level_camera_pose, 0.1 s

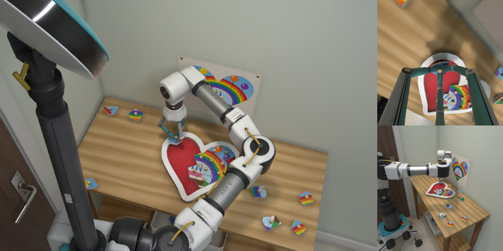R -19 1410 920, 3 100 -2, 99 -4 -10, 8, tips 0 -11 199, 9 5 198, -8 5 199. Base. Camera 1472, 2 82 57, 100 -2 0
R495853480503600498599496490008t500500500i500500500m500500500 B500500500

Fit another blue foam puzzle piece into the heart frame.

R495856480503600498599497489000t500508497i490494496m510494496
